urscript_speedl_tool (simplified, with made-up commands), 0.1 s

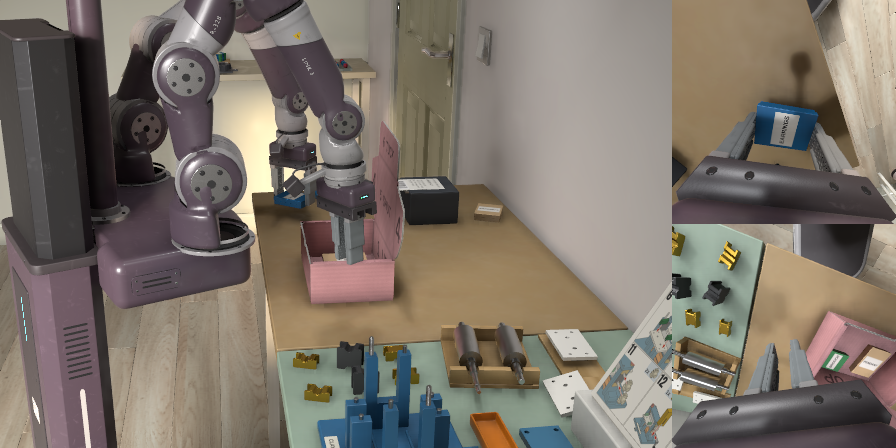R 24 520 1280, 7 100 1, -60 3 80, 20. L -89 599 1812, 2 100 4, -87 0 50, 72. Base. Camera 646, 0 34 94, 100 -1 0

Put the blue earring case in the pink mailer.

right: speedl(in_tool([0.000, 0.000, 0.000, 0.00, 0.00, 0.00]), a=5)
right: rq_move(202)
left: speedl(in_tool([0.087, -0.214, -0.123, 0.05, -0.02, 0.78]), a=5)
left: rq_move(68)
set_base([0.000, 0.000, 0.00])
